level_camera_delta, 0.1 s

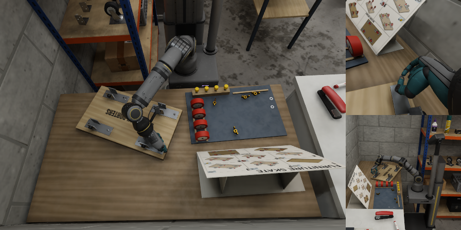R -82 813 258, 24 96 12, 42 1 -91, 4, tips 14 26 91, 15 49 91, 6 37 57. Base. Camera 890, -5 90 44, 100 5 0

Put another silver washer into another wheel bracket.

R483530498501500499496t500503499i500498499m500500500
